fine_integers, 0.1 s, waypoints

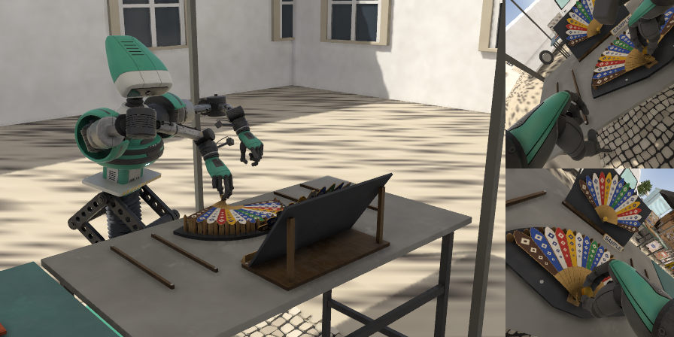R 471 -50 80, -1 0 -100, 86 -51 -1, 14, tips 16 33 123, 24 61 124, 6 62 124, -10 40 63, -21 39 57. L 456 202 120, 0 0 -100, -91 41 0, 17, tips 17 -24 107, 17 -69 108, 7 -43 74, -10 -40 66, -21 -39 60. Base. Camera 1425 -1797 757, -41 87 -28, 90 43 -1
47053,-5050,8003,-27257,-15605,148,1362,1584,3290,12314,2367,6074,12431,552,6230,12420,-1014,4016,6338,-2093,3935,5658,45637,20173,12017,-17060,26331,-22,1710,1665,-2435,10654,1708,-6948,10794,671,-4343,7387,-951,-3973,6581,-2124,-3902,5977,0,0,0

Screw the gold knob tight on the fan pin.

47030,-5026,8079,-28009,-14222,144,0,1584,4790,11814,2238,5213,12159,559,5247,12039,-1007,4009,5946,-2073,3939,5381,45558,20179,12064,-17060,26329,-24,1712,1661,-2434,10654,1710,-6954,10790,672,-4344,7398,-953,-3974,6584,-2106,-3904,5990,-29,11,1
